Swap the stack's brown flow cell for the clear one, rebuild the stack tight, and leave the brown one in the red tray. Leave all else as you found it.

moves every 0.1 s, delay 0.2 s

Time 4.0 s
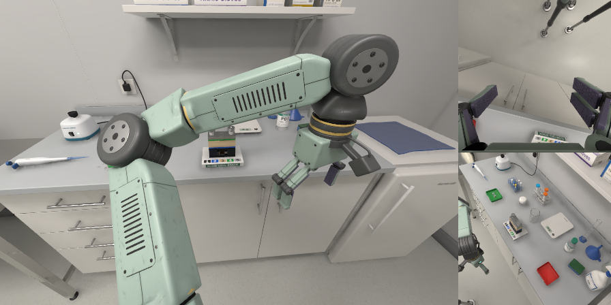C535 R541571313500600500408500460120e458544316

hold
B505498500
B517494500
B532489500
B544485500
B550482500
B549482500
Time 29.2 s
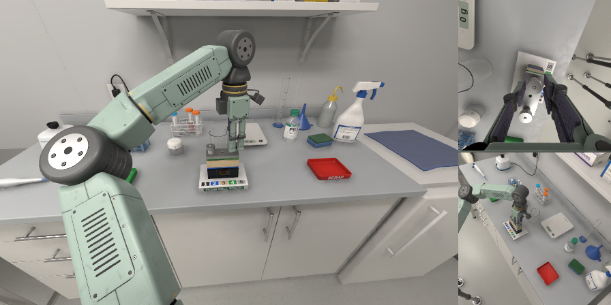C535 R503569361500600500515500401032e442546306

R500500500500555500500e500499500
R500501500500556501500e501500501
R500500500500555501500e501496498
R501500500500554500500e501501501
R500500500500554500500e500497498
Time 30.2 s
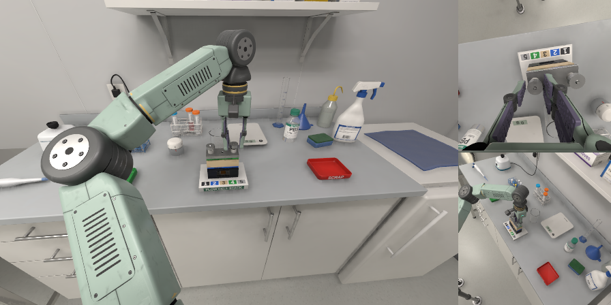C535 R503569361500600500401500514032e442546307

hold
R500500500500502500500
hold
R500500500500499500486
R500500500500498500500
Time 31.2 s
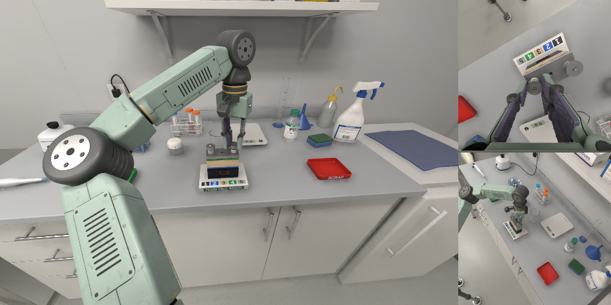C535 R503569361500600500402500521025e442545306

R500500500500446500500
R500500500500445500500
R500500500500444500500e500493496
R500500500500445500500e500497498
R500500500500445500500e499500499
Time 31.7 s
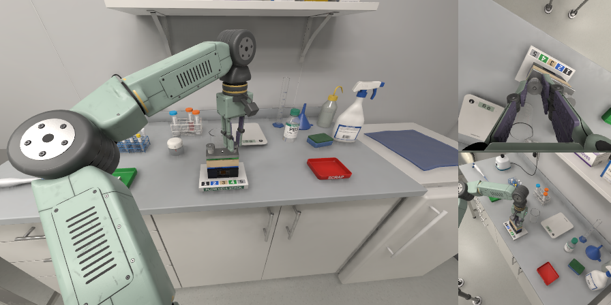C535 R503569361500600500429500430024e442537301

R499500500500446500500e499503501
R499500500500444499500e499501500
R499500500500446499500e499500499
R500500500500445500500e500498499
R500500500500446500500e500502502
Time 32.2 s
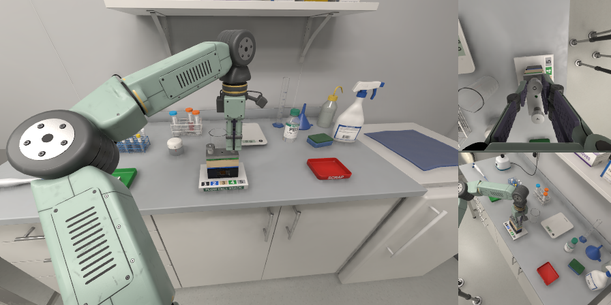C535 R503569361500600500510500401024e442537301

R500500500500445500500e500498499
R499500500500445500500e500500500
R499500499500445500500e500500500
R499500500500445500500e500502501
R500500499500445500500e500503502
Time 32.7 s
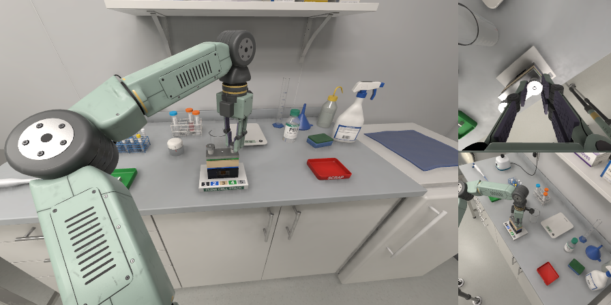C535 R503569361500600500588500453024e442537301

R500500499500445500500e500500500
R500500499500446500500e500499500
R500500499500445500500e500498499
R500500500500445499500e499502501
R500500499500445499500e500498498
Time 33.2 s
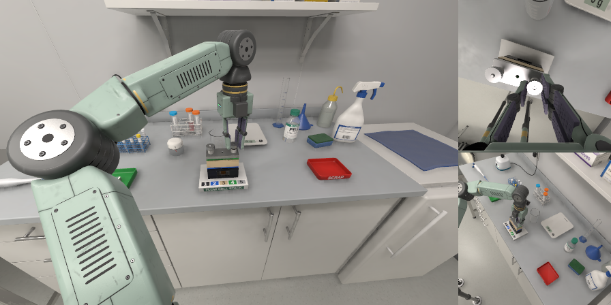C535 R503569361500600500583500556024e442537301

R500500500500445499500e500501500
R500500500500446500500e500497498
R500500500500446500500e500497498
R500500500500448500500e500497497
R500500500500468500500
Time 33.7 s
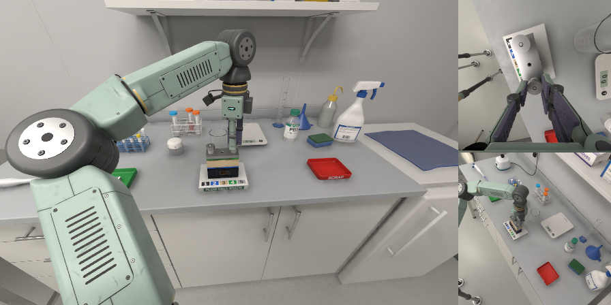C535 R503569361500600500508500600024e443537301

R500500500500487500500
hold
hold
R500500500500502500510
R500500500500508500508
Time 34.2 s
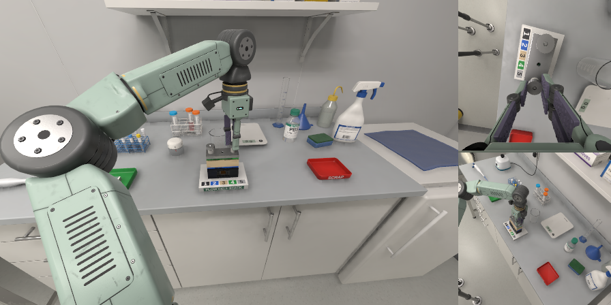C535 R503569361500600500469500595024e443535300

R500500500500526500500
R500500500500545500500
R500500500500553500500e497520513
R500500500500556500500
R501500500500557500500
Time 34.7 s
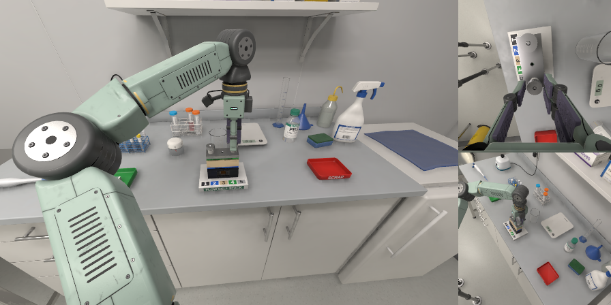C535 R503569361500600500524500597032e442541303

R500500500500556500500e500507504
R500500500500557500500
R500500500500556500500e500499499
R501501500500557500500
R500500500501556500500e500497498
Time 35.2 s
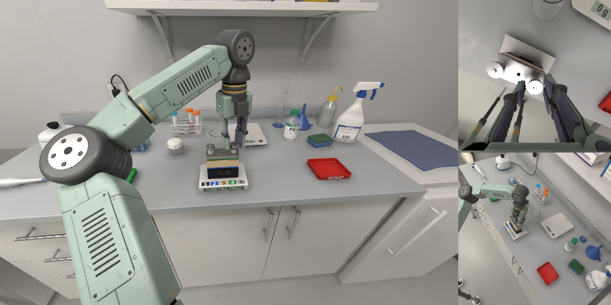C535 R503569361500600500595500530033e442546306

R500500500500556500500
R499499500500556501500e500499499
R500500500500557500500e500501501
R500500500500556500500e499498498
R500500500500556500500e500500500
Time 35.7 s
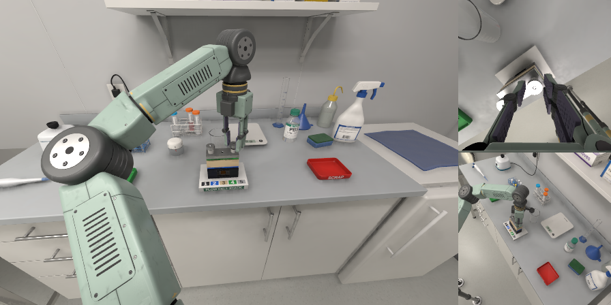C535 R503569361500600500582500442033e442546307

R500500500500556500500e500499499
R500500500500557500500e500501500
R500500500500557500500e499499499
R500500500500557500500e499501500
R500500500500557500500e499499499
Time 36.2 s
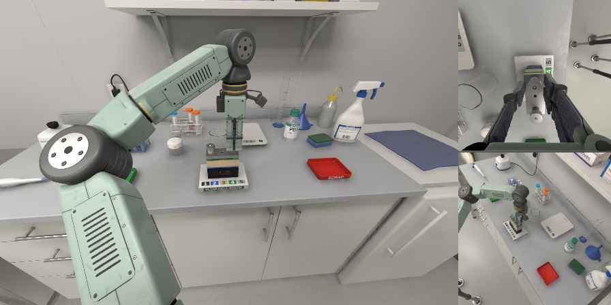C535 R503569361500600500495500400032e442546306

R500500500500556500500e500501500
R500500500500556500500e500499499
R500500500500556500500e500501500
R500500500500556500500e500499499
R500500500500556500500e500500500
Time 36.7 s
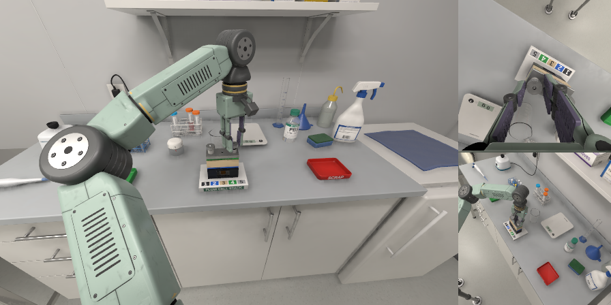C535 R503569361500600500407500463032e442546306

R500500500501553500500
R500500500501533500500
R500501500500514500500
R500500500
hold
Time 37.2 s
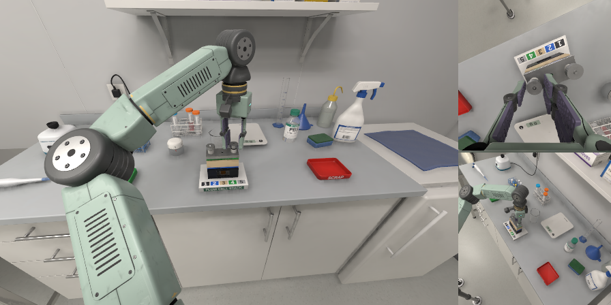C535 R503569361500600501405500531033e442547307

R500500500500499500486
R500500500500498500500
R500500500500493500500
R500500500500475500500
R500500500500456500500
R500500500500446500500
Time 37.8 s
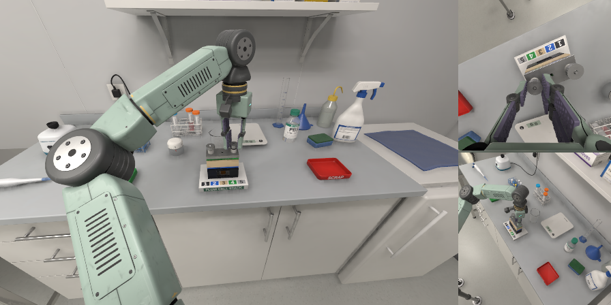C535 R503569361500600500403500525025e442547307

R500500500500445500500
R499500500500444500500e502479487
R499500500500445500500
R499500500500444500500e501492495
R499500500499444500500e500502501
